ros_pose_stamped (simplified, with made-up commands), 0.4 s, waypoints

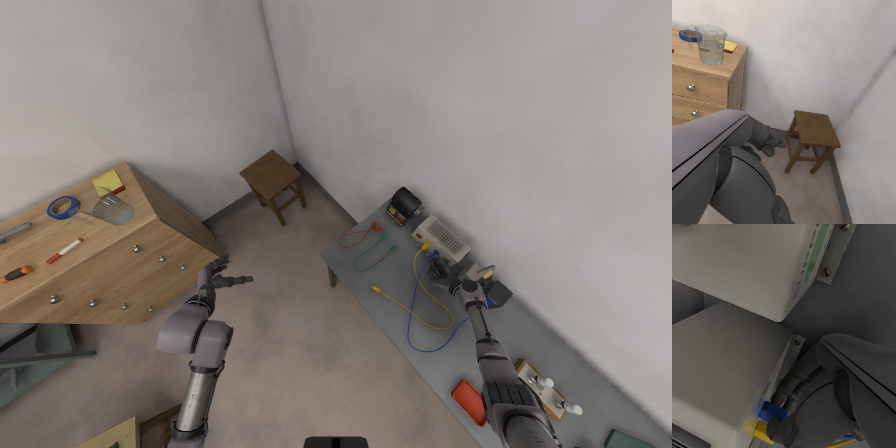R 485 -408 45, 94 35 0, 1 -3 -100, 10, tips 14 31 124, 21 58 125, 5 55 126, -12 43 55, -28 40 51. L 381 299 272, 52 -54 -67, -56 -80 21, 96, tips 15 12 123, 26 -105 124, 5 -106 125, -16 -106 122, -40 -102 103. Base. Head 0 65. Camera 221 0 938, 42 0 -91, 0 -100 0
right_pose: {position: {x: 0.4853, y: -0.4075, z: 0.0455}, orientation: {x: -0.589, y: 0.392, z: -0.412, w: 0.574}}
right_gripper: {position: 0.0102}
right_thumb: {thumb_x: 0.0139, thumb_y: 0.0312, thumb_z: 0.1244}
right_index: {index_x: 0.0214, index_y: 0.0576, index_z: 0.1254}
right_middle: {middle_x: 0.0050, middle_y: 0.0553, middle_z: 0.1262}
right_ring: {ring_x: -0.0118, ring_y: 0.0428, ring_z: 0.0554}
right_little: {little_x: -0.0278, little_y: 0.0402, little_z: 0.0505}
left_pose: {position: {x: 0.3814, y: 0.2986, z: 0.2725}, orientation: {x: 0.883, y: -0.233, z: 0.348, w: 0.211}}
left_gripper: {position: 0.0960}
left_thumb: {thumb_x: 0.0150, thumb_y: 0.0120, thumb_z: 0.1231}
left_index: {index_x: 0.0259, index_y: -0.1054, index_z: 0.1244}
left_middle: {middle_x: 0.0050, middle_y: -0.1062, middle_z: 0.1253}
left_ring: {ring_x: -0.0161, ring_y: -0.1064, ring_z: 0.1217}
left_little: {little_x: -0.0397, little_y: -0.1020, little_z: 0.1032}
base: {forward: 0.0000, left: 0.0000, turn_left: 0.000}
head: {pan: 0.000, tilt: 1.136}

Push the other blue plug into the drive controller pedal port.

right_pose: {position: {x: 0.4437, y: -0.4004, z: 0.0632}, orientation: {x: -0.587, y: 0.391, z: -0.414, w: 0.575}}
right_gripper: {position: 0.0273}
right_thumb: {thumb_x: 0.0150, thumb_y: 0.0278, thumb_z: 0.1240}
right_index: {index_x: 0.0228, index_y: 0.0678, index_z: 0.1246}
right_middle: {middle_x: 0.0050, middle_y: 0.0702, middle_z: 0.1247}
right_ring: {ring_x: -0.0117, ring_y: 0.0393, ring_z: 0.0637}
right_little: {little_x: -0.0267, little_y: 0.0379, little_z: 0.0572}
left_pose: {position: {x: 0.3808, y: 0.2986, z: 0.2722}, orientation: {x: 0.883, y: -0.233, z: 0.348, w: 0.211}}
left_thumb: {thumb_x: 0.0150, thumb_y: 0.0119, thumb_z: 0.1231}
head: {pan: -0.001, tilt: 1.135}
